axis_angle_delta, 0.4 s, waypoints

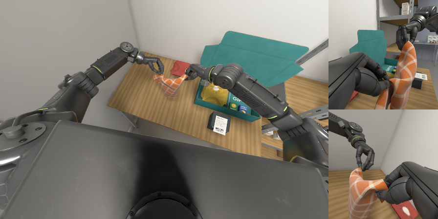R 491 -29 1139, 0 47 -88, 82 50 27, 0, tips 11 36 104, 19 41 105, 5 42 106, -10 38 102, -23 40 92. L 532 109 1101, -47 -59 -66, -54 78 -31, 0, tips 12 -38 102, 17 -47 105, 3 -45 104, -11 -41 102, -23 -43 92. Base. Camera 113 11 1575, 40 7 -91, 18 -98 0

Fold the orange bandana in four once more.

right position: 0.1 0.1 3.4; rotation: 0.18 -0.70 -0.70 11.8; thumb: 0.4 2.4 -1.2; index: -0.4 -1.4 -0.7; middle: -0.1 -0.9 -0.5; ring: 0.0 0.0 0.0; little: 0.0 0.0 0.0
left position: 0.0 0.0 -2.5; rotation: -0.37 0.76 0.54 9.1; thumb: 0.2 -1.3 -0.7; index: -0.1 1.1 -0.4; middle: 0.0 0.5 -0.2; ring: 0.0 0.0 0.0; little: 0.0 0.0 0.0
base: 0.0 0.0 0.0
